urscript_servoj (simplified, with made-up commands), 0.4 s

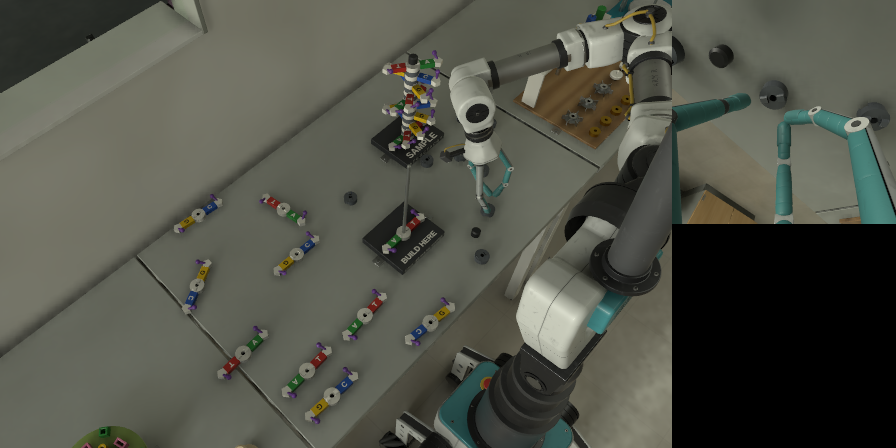R joints 94 65 -105 117 -90 91 -62, 341 -280 808, -27 -12 -95, 41 -91 0, 27, tips 0 -46 199, 6 3 199, -6 3 200. Torso joints 292. Base. Camera -15 508 1936, 42 -35 -84, -70 -71 -6
servoj([1.6435, 1.1310, -1.8401, 2.0422, -1.5643, 1.5944, -1.0781])
rq_move(215)
set_thumb([0.000, -0.046, 0.199])
set_index([0.006, 0.003, 0.199])
set_middle([-0.006, 0.003, 0.200])
set_torso([0.292])
set_base([0.000, 0.000, 0.0000])

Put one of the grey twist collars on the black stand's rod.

servoj([1.6254, 1.1248, -1.8470, 2.0367, -1.5809, 1.5758, -1.0766])
rq_move(216)
set_index([0.006, 0.004, 0.199])
set_middle([-0.006, 0.004, 0.199])
set_base([0.000, 0.000, 0.0001])
